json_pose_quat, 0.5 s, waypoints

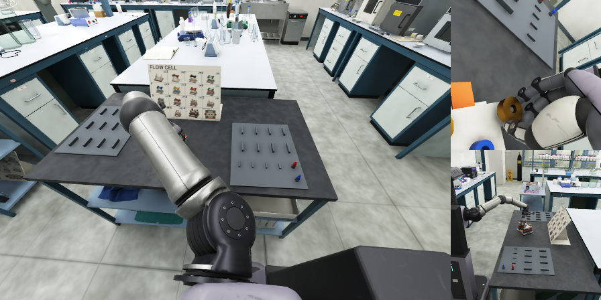R 307 -561 97, 0 1 -100, -96 29 0, 9, tips 15 27 104, 22 56 106, 4 41 100, -8 36 47. Base. Head -86 49. Camera 57 -77 604, 5 -66 -75, -100 -7 0
{"arm": {"position": [0.307, -0.561, 0.097], "rotation": [0.002, -0.594, 0.805, 0.003], "gripper": 0.009, "thumb": [0.015, 0.027, 0.104], "index": [0.022, 0.056, 0.106], "middle": [0.004, 0.041, 0.100], "ring": [-0.008, 0.036, 0.047]}, "base": [0.000, 0.000, 0.000], "head": [-1.499, 0.852]}

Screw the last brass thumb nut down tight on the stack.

{"arm": {"position": [0.305, -0.566, 0.096], "rotation": [0.001, -0.594, 0.804, 0.001], "gripper": 0.019, "thumb": [0.015, 0.022, 0.104], "index": [0.020, 0.062, 0.106], "middle": [0.004, 0.050, 0.102]}, "head": [-1.498, 0.851]}
